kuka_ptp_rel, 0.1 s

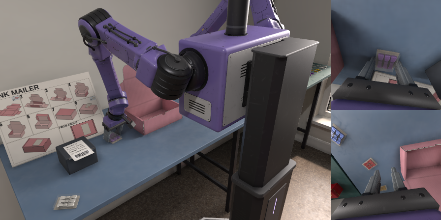R joints 148 25 17 127 103 38 -130, 438 -211 172, 18 0 -98, 0 100 0, 32. L joints 118 13 13 108 53 24 -67, 502 231 18, 34 6 -94, -15 99 1, 55. Torso joints 761. Base. Camera -419 670 650, 69 -56 -46, -65 -76 -3

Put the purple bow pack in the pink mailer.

L: PTP_REL {A1 1.26, A2 -0.33, A3 -0.34, A4 0.70, A5 1.34, A6 -0.49, A7 -0.59}
L: GRIP(50.2)
